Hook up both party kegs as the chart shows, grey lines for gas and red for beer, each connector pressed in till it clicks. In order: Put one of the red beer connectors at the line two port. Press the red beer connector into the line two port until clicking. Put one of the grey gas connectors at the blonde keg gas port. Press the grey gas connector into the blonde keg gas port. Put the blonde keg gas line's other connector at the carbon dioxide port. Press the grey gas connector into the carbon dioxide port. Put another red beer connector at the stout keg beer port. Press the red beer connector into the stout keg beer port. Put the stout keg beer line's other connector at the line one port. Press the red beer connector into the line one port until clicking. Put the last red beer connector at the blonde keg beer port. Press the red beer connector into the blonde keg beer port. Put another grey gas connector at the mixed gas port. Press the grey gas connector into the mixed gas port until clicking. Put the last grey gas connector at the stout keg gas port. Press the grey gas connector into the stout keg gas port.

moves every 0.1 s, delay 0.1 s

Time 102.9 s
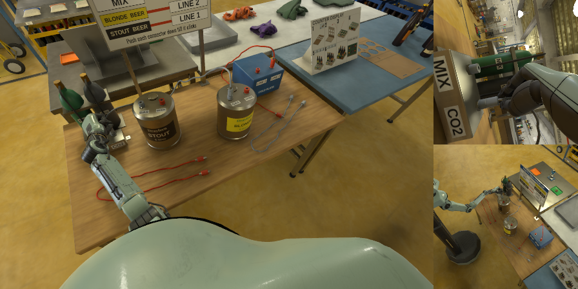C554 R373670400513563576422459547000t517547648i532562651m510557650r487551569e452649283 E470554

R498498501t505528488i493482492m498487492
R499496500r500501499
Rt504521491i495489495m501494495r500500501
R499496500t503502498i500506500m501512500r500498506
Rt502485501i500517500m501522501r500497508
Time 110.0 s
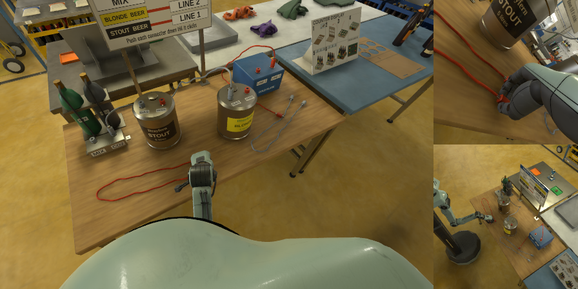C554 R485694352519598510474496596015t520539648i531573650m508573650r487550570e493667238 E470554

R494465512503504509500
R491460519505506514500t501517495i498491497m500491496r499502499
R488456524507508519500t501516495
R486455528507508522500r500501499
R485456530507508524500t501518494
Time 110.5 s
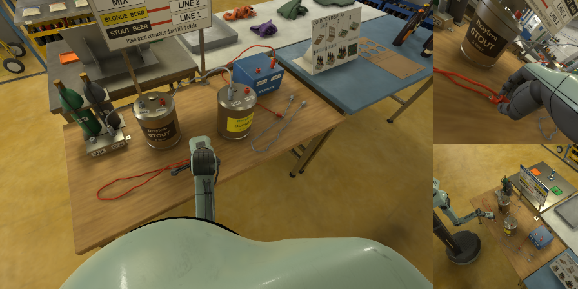C554 R480674360499599517485483597015t520539648i530573650m509573650r486552568e493667248 E470554

R485457532507508526500t502521493i499489496m499490496
R486459532506508527500t502523492i499488496m499489495
R487461531505507527500t502524492i498488496m499488495
R487462530504506527500
R486463530503505527500
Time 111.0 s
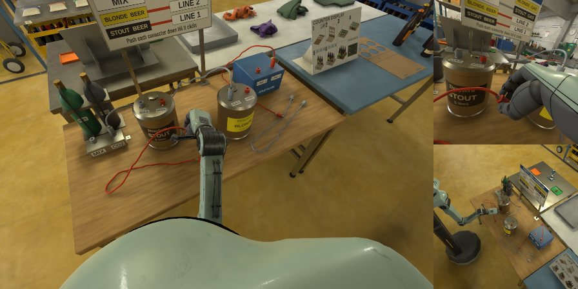C554 R470650378456585531511471595015t520539648i531573650m508573650r486552567e494664264 E470554

R485464530502505527500
R485465531501504528500
R484466530500503528500
R483469529500502526500
R483472527500502525500
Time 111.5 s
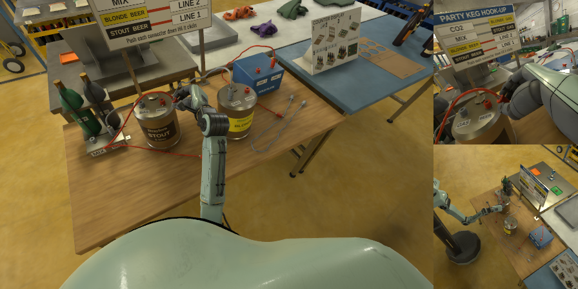C554 R460628396422551537532481593015t519539648i530573650m508573650r486552567e495660278 E470554

R484478523499501522500
R485483518499501517500
R487490512499501512500
R490496506500500509500
R495499502
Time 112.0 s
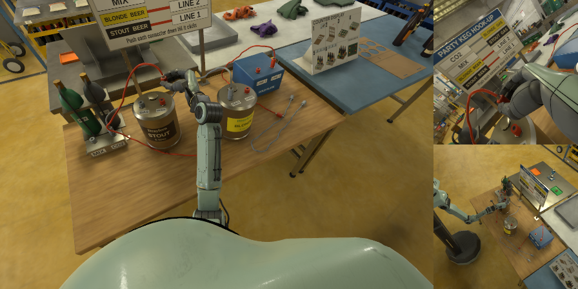C554 R451616407410521537537496593015t519539648i530573650m508573650r486552567e493657286 E470554

R498500500
R500500500500501500500
hold
hold
hold
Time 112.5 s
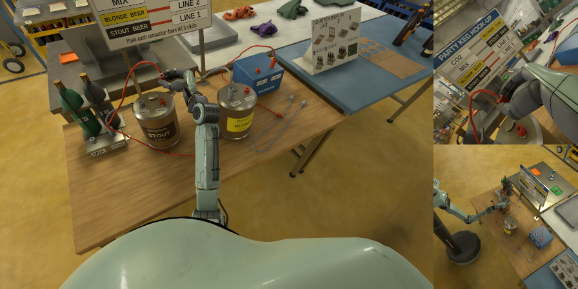C554 R450616408409517538538498592015t519539648i530573650m508573650r486552567e492657286 E470554

hold
R497502496
R493506491499500501500
R491511489
R492514489499500501500
R494516491
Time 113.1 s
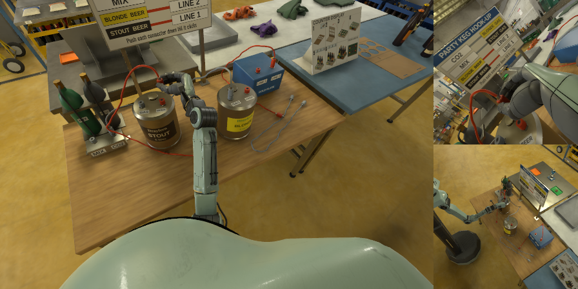C554 R448618405409517538538499592015t519539648i530573650m508573650r486552567e491658282 E470554

R496516494499499500500
R498514497
R499511499t503524491
R500508500
R500507500
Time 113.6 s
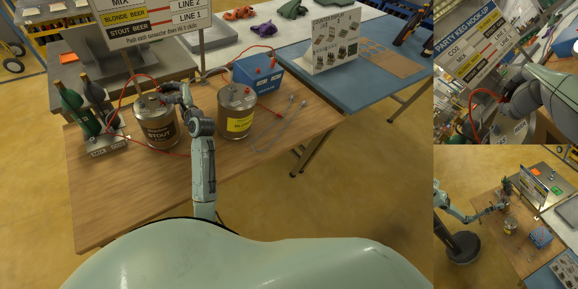C554 R446626402409517537537500593015t519539648i530573650m508573650r486552567e491661276 E470554

R500506500t503517495i499491497m499491497
R500505500m499492497
R500505500t502517495
R500505500
R500504499t502518494
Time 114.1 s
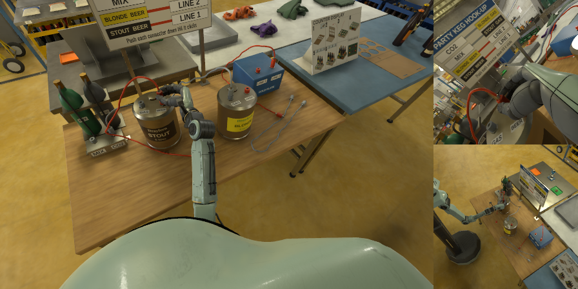C554 R446629402409517537537500593015t520538648i531573650m508573650r486552567e491661275 E470554

Rt502521493i498490497m499490496
R499503500t502523492i498488496m499489495
Rt502524492m499488495
hold
hold
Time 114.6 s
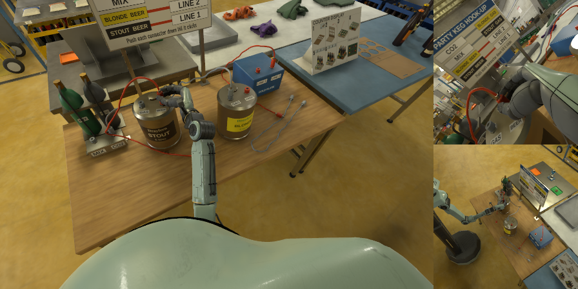C554 R446630402409517537537499593015t520539648i531573650m508573650r486552567e491661275 E470554

R499503500
R499506501t503530488i498484494m500485493
R499509502t503531487i497483494
R499511502m499485493
R499509502
R499509502
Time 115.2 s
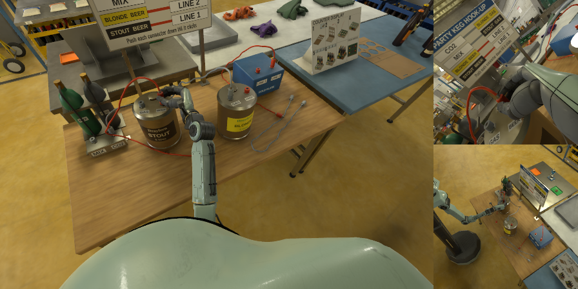C554 R446631403409517537537499593014t522540648i531574650m509573649r486552567e491661275 E470554

hold
hold
R499504500t500516495i499491497m500492497
R499499498499500498500t499500500i500499500m500500501
R498495499501498494500t500499500i500501500m500501500
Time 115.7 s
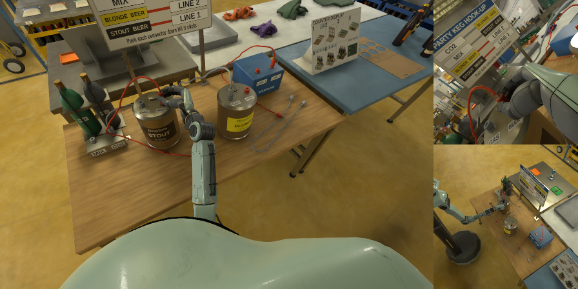C554 R446631403409517537537499593015t522539648i531574650m508573650r486552567e491661275 E470554

R497492500504496489500
R497489501506495486500t501500500i500501500m500500499
R497488501506495485500i500501500m500501500
R497487501506495486500t501496500i500504500m500504500
R497488501505495486500
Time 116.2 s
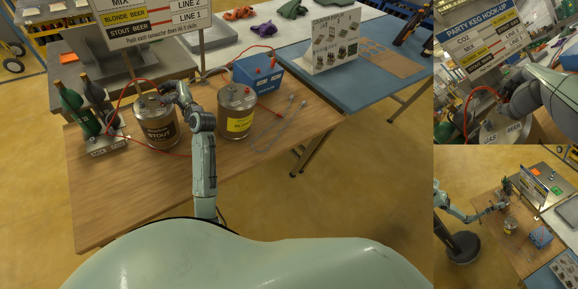C554 R444627403412535532528484595019t522537649i531576651m508575650r486552567e491659280 E470554

R497489501505495486500r500499502
R497490501506495486500t499499500r500498506
R497491501506495486500t498500500r500499506
R496492501506495486500t497501500i500496499m500498500r500498510
R496495501505495486500t498504500i500493499m500495500
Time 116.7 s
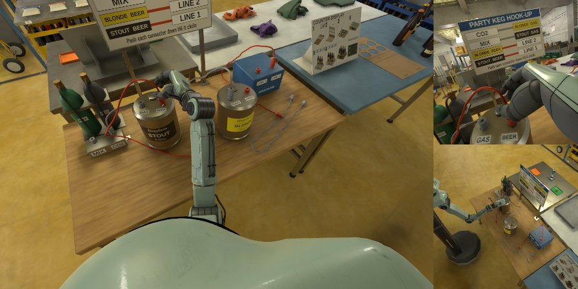C554 R443622403421554529513467594026t521533648i531579650m508578650r486550573e491655288 E470554

R496497500505495487500t499504500
R498499500503497492500t500504500i500497500m500496500
R500500500501499497500t500502500m500499500
Rt501511497i499495499m500495498r500500498
Rt500501500i500498500m500498500r500500501
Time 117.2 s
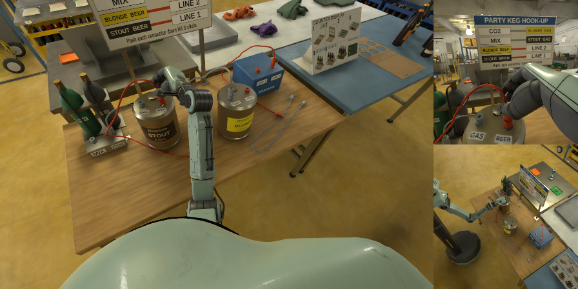C554 R442622403429565529501461592015t520539648i531573650m508573650r487549579e490653293 E470554

R500500500t500502501i500496501m500496501r500500501
Rm500497501
Rt500503500i500495500m500495500
Rt499499500i500493500m500494500
Ri500493499m500495500
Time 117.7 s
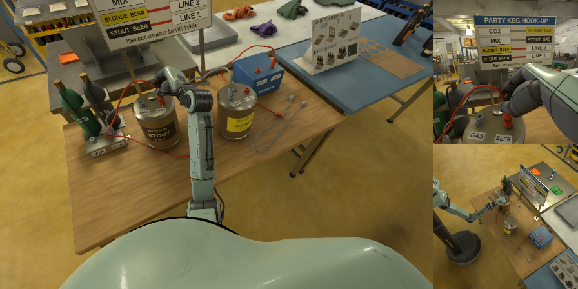C554 R442622403429564529502461592006t520542649i531568651m508566650r487549580e490653293 E470554

Ri500492499m500495500
Ri499493499m500494500
Rt501513496i498492497m500495497r500500498
Rt502526492i496487495m499491494r500500496
Rt504535487i495484493m498486491
